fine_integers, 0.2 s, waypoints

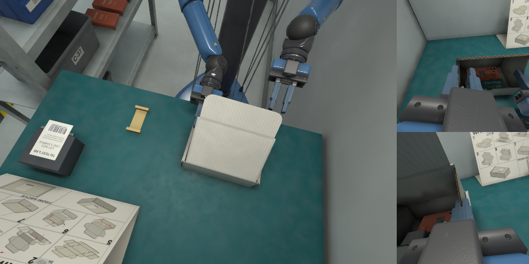R 495 -74 112, 99 -6 -9, -7 -100 -4, 2. L 439 127 223, 93 -7 -37, -16 -96 -22, 22. Base. Camera 765 -68 687, -39 0 -92, -22 97 10
49479,-7372,11188,23106,-1213,21034,227,43945,12711,22301,-24988,3913,-17014,2228,0,0,0

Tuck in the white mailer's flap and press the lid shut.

49523,-7309,10954,23351,-1184,20946,18,44202,11870,25130,-24699,6097,-16025,2228,-2,-5,0
